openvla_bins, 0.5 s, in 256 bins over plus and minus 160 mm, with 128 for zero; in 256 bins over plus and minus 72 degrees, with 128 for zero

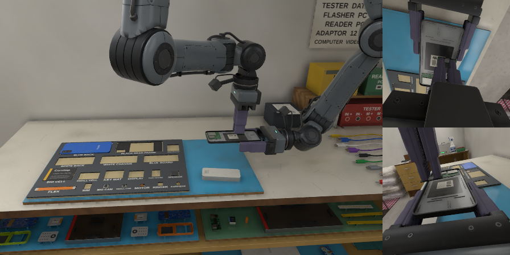R 147 38 907, -99 2 -10, -10 -40 91, 77. L 137 2 872, -6 92 40, 10 40 -91, 8. Base. Camera 499, 1 -91 -40

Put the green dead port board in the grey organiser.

128 128 128 128 128 128 171 39 142 118 128 128 128 16 128 128 128
